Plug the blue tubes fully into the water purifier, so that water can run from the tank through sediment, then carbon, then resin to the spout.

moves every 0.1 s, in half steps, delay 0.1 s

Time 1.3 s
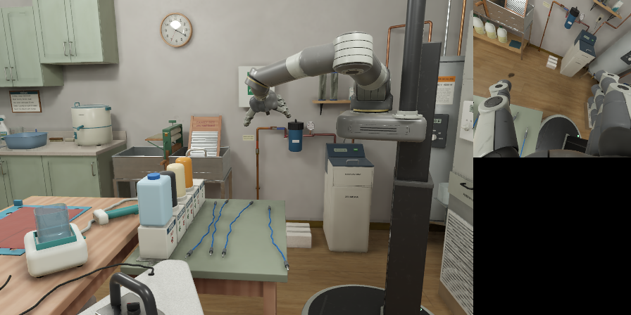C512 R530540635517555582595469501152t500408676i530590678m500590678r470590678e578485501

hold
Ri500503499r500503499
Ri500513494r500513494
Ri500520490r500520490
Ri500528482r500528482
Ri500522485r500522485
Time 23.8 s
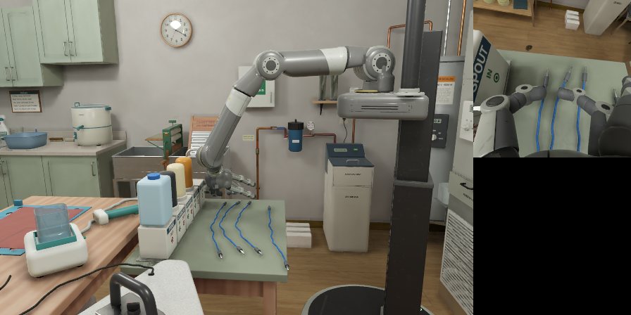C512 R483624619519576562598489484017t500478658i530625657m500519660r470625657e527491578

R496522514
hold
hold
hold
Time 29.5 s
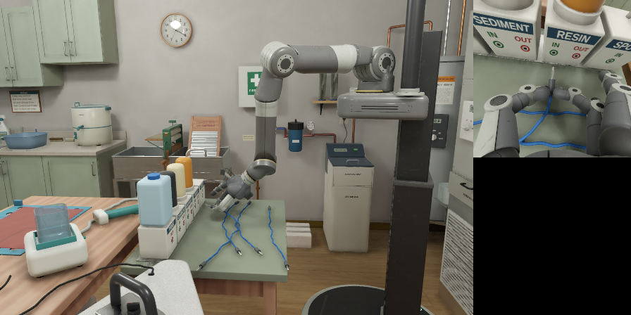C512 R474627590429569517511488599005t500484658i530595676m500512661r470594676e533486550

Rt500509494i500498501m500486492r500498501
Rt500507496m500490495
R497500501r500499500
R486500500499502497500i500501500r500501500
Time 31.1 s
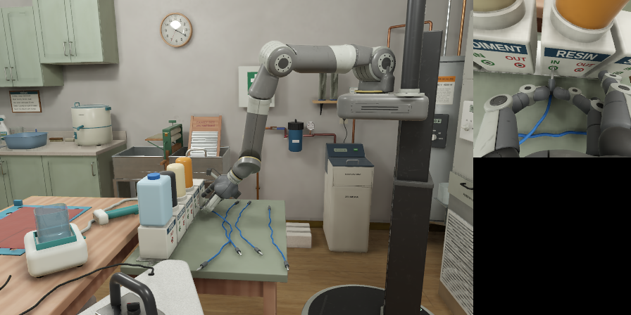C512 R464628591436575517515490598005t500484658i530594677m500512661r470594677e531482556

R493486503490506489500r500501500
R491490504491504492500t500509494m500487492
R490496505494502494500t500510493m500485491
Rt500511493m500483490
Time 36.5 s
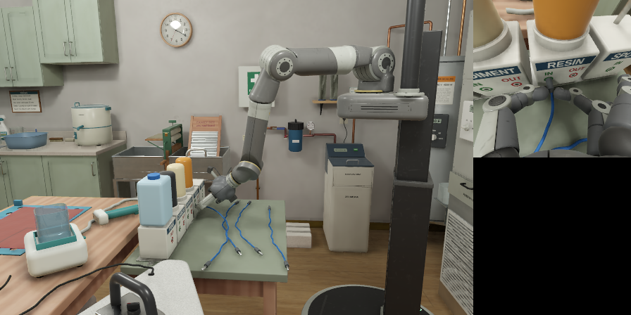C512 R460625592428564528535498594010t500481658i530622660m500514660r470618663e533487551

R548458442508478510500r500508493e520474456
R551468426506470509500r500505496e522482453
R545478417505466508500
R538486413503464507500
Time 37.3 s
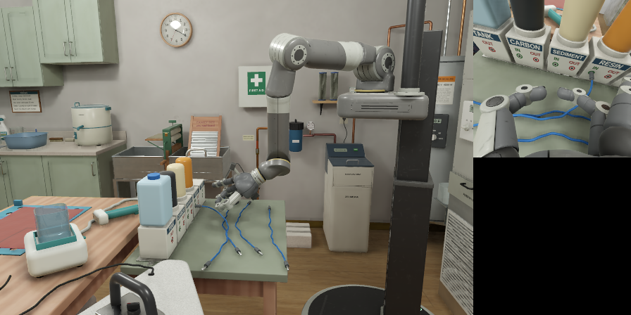C512 R478615560417556498492493599017t500478657i530625657m500519660r470624657e540481536

R513500414503464495500e513488480
R512504416503464492500e513492482
R507504417504464490500e513488482
R501506418506464490500e513486482
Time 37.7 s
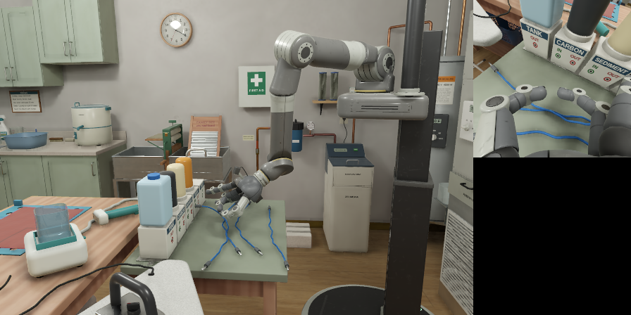C512 R482615540423559476465491593017t500478657i530625657m500519660r470624657e543479531

R498508421507466488500e513486482
R495510421511468486500e516488482
R491512419511468486500e517490480
R490520418513468487500
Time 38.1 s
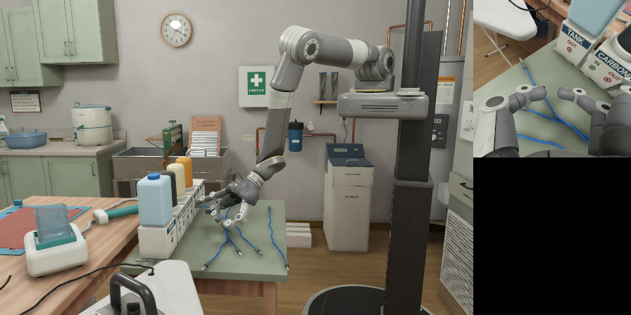C512 R481617521437567462441490580017t500478657i530625657m500519660r470624657e547476527

R484532417513470487500
R479544421512474489500e497536498
R478546444508484491500e497544498
R485540467504492493500
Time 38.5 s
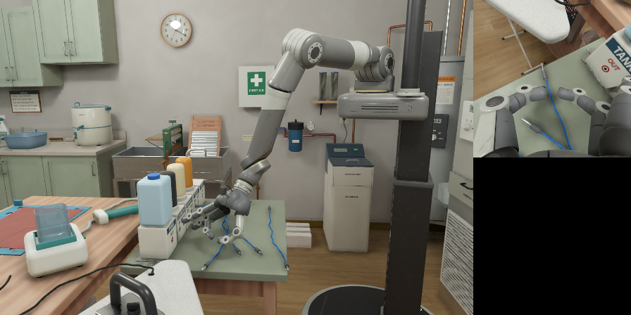C512 R478624502453576456424490564017t500478657i530625657m500519660r470624657e548481524

R492520486
R498506499
hold
hold
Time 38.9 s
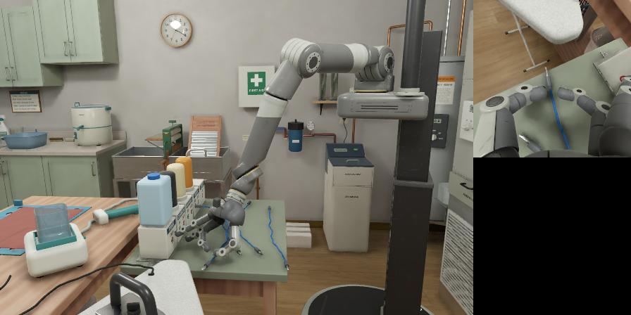C512 R475630498457579456421491561017t500478657i530625657m500519660r470624657e547486525

R496506488503494499500
R493516477504490498500
R496524481504492498500
R496528491503494499500
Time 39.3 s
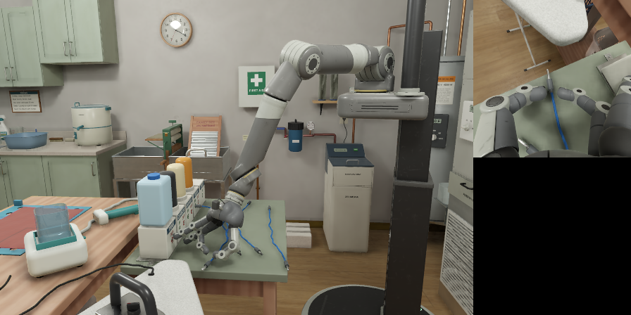C512 R475632495459580455419491557017t500478657i530625657m500519660r470624657e546488526

R498522496
R500514500
hold
Rt500500501
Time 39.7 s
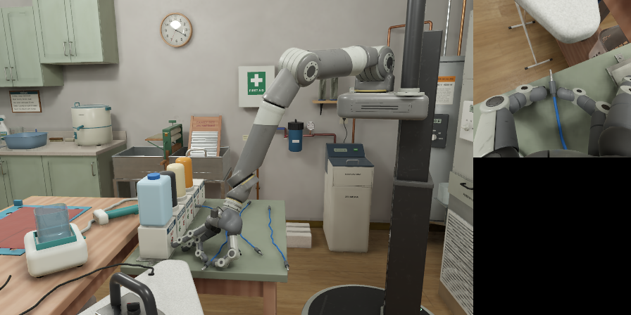C512 R474636494461580455417490555017t500479657i530625657m500519660r470625657e546493527

hold
hold
hold
Rt500504501m500495500
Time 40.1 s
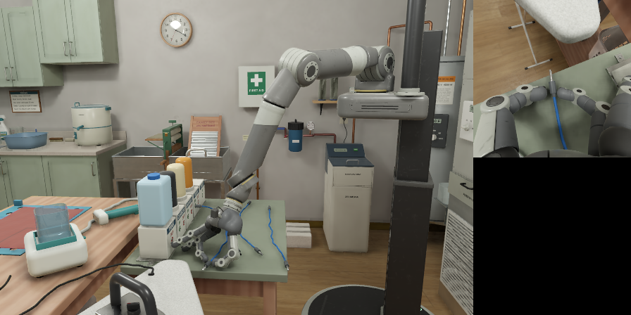C512 R474636494461580455417490555017t500479657i530625657m500519660r470625657e546493527

hold
Rt500504501m500495500
Rt500504500m500495500
Rt500500501m500498500
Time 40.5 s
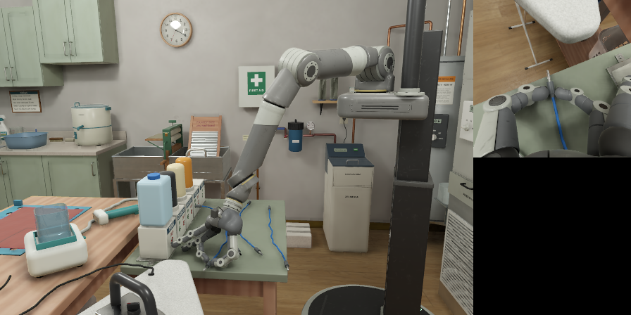C512 R474636494461580455417490555009t500482658i530625657m500515660r470625657e546493527

Rt500501498i500499501m500496497r500498502
Ri500497502m500496497r500497503
Rt500503498i500496503m500495497r500496503
Rt500503499m500496499r500496503
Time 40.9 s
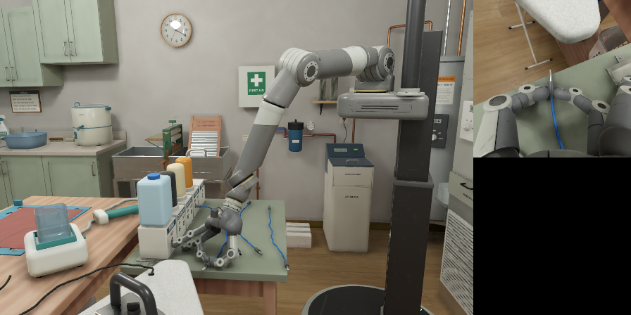C512 R474637494461580455417490555007t500483657i530624658m500513659r470624657e545493527

Ri500495504r500496503
Rt500504499i500494504m500495499r500493506
R502496501i500494505m500494497r500493506e504500493
R503486502t500505498i500495504m500493497r500492506e504488493
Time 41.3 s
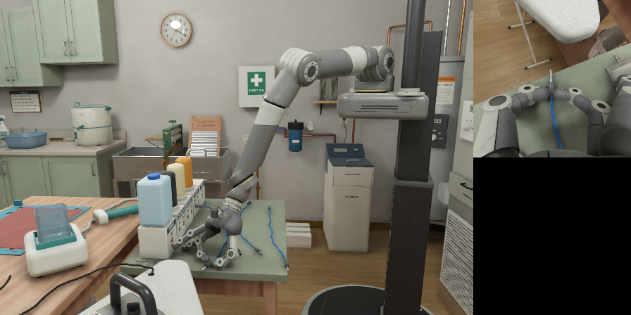C512 R474636494460580455417490555006t500483657i530618662m500512660r470623659e546493527

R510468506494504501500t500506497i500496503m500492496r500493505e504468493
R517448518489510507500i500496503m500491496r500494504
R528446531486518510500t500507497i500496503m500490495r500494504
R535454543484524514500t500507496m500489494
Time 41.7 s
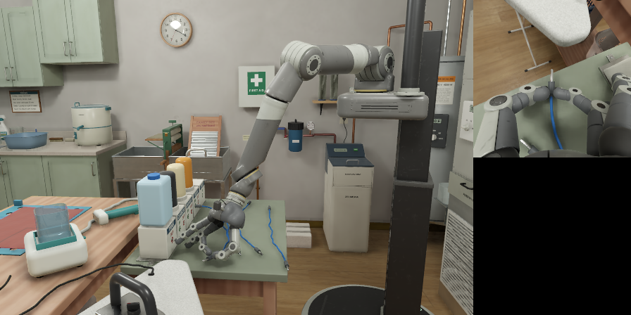C512 R477628497455576453421490560006t500483658i530612667m500512660r470614665e548483524

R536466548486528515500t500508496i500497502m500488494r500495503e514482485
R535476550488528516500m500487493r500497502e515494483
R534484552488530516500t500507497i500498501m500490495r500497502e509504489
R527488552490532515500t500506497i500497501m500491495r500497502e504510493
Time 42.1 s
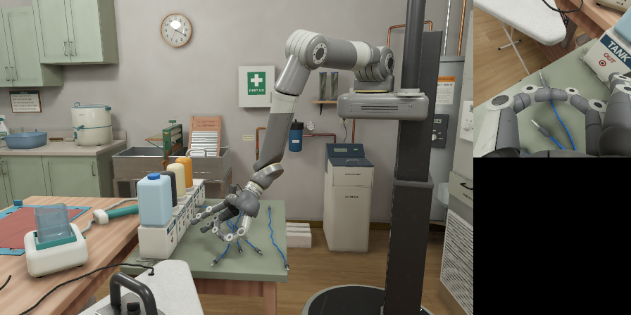C512 R484621506440567456434489574000t500487656i530609669m500506657r470609669e550480521

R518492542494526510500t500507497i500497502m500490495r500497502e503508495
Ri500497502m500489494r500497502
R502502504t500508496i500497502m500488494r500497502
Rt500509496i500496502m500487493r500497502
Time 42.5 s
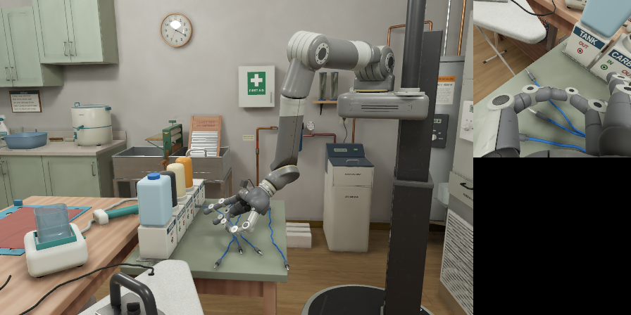C512 R488619515429561465448489585000t500488656i530606671m500506658r470606671e551481520

Rt500507496i500494503m500489494r500493504
R499498497500494500500t500504497i500499500m500493495r500498501
R499496494500484500500t500496499i500511493m500504499r500510493
R496494491500476500500t500489502i500520487m500513502r500522485
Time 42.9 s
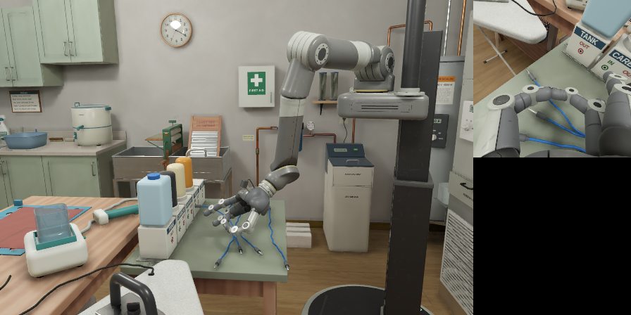C512 R488619514429561463447489584000t500488656i530601673m500506658r470600674e551481521

R495492490501470498500t500488502i500519487m500515502r500522484
R494492487502466497500t500491502i500513490e488496516
R495494485503466495500t500496500i500507494m500505501r500506495e490500513
R494498487506468494500t500499500e491498511
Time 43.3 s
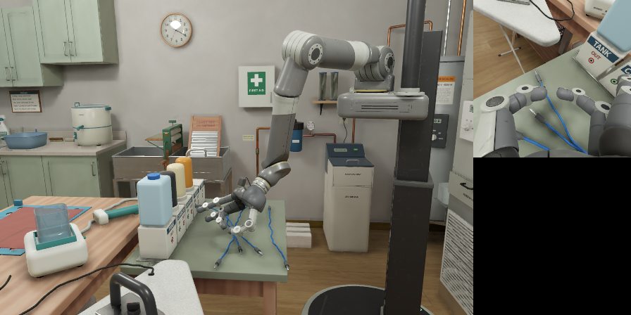C512 R487618511439562450430488570018t500478658i530621660m500519660r470622658e548480524

R494500487509468494500e497496505
R497504486512470491500e504496498
R495508485515472491500t500501500m500499500e508498491
R489522479518474490500e508516486
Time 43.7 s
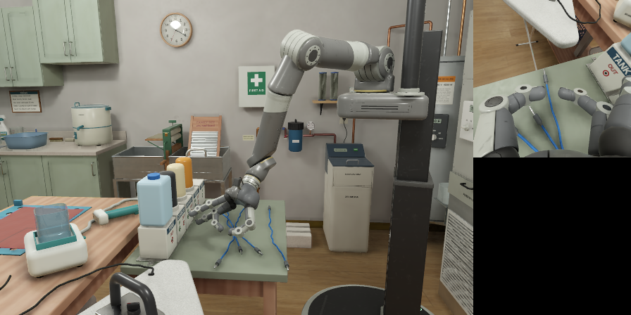C512 R486618508456568441414489550020t500477658i530625657m500521660r470625657e547480525

R485544472518476490500e505538489
R486550470514482492500e503548492
R487544475
R494528487503498499500
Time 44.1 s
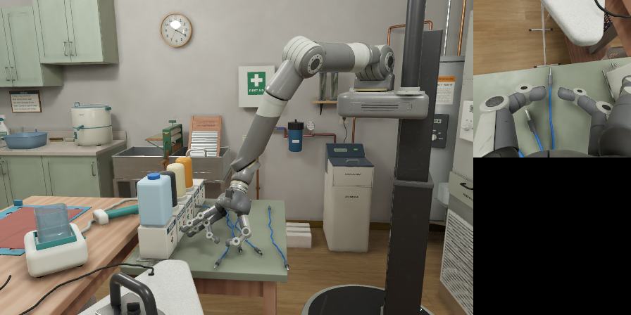C512 R484626502472577443406490533019t500478657i530625657m500520660r470625657e548487523

hold
R500500500
hold
hold
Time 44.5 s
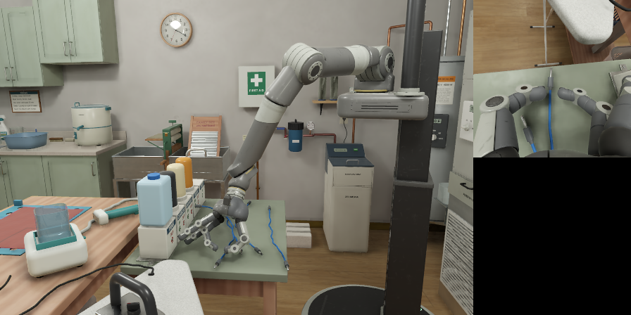C512 R483630500473578444406490532019t500478657i530625657m500520660r470625657e548490523

R496506495501498498500
R491514488505494496500
R491522488507492497500
R495526490
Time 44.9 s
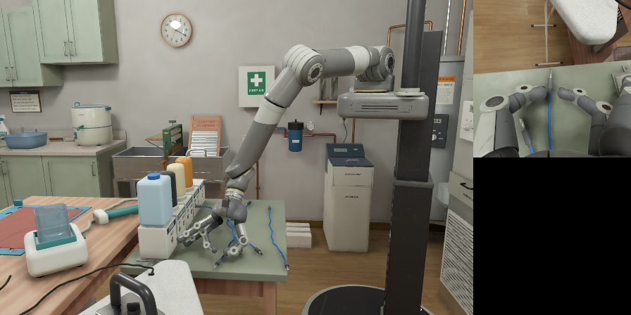C512 R482632499475580445405491530019t500478657i530625657m500520660r470625657e548492523

R498522496e503524499
R500514500500500500500e505520496
R501508498e504508498
hold
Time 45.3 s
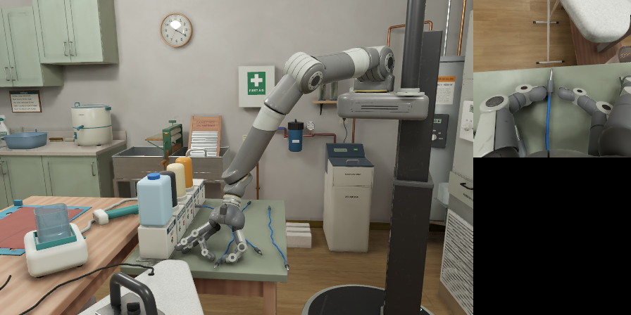C512 R481637498477581445404491527018t500478657i530625657m500520660r470625656e549497523

Rt500500501
Rt500500502
Rm500499500
Rt500504501m500495500
R499504502
Rm500495500
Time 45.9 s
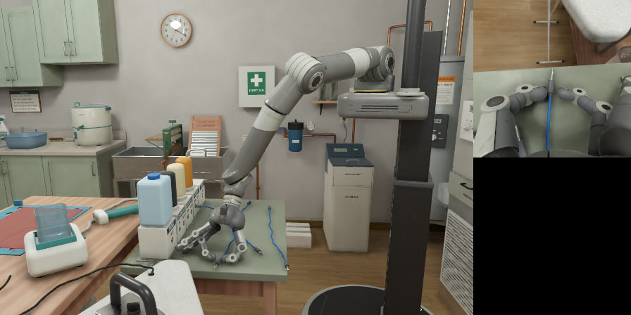C512 R481637497477581446404491527016t500479657i530625657m500519660r470625656e549497523

Rt500503501m500495500
Rt500503501m500495500
Rt500498501m500495500
Rt500501499i500499501m500496497r500498502
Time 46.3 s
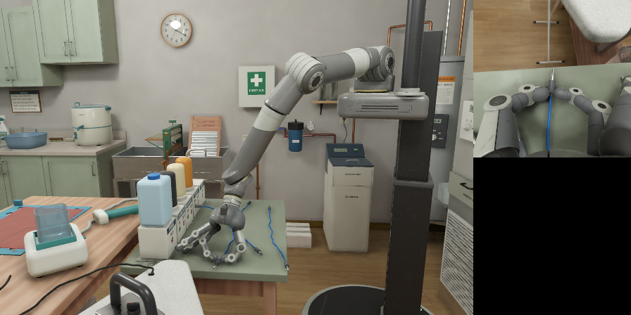C512 R481637497477581446404491527007t500483658i530625657m500513660r470625656e549497523

Ri500496504m500496497r500495504
Rt500504499i500494505m500495498r500494505
Rr500493506
Ri500498502r500494505
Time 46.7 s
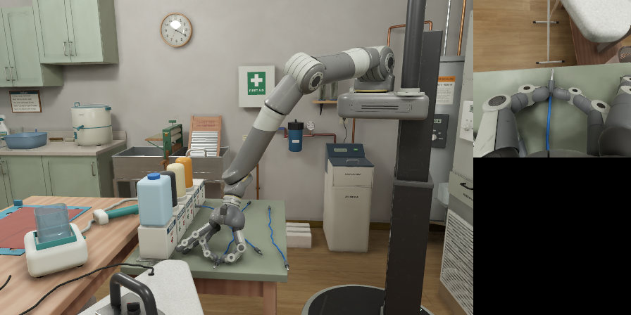C512 R481637498477581446404491527006t500482657i530622660m500512660r470624657e549497523

Ri500497502m500495497r500494505
Rr500493506
R502496501i500498501
R503484502497500501500i500499501
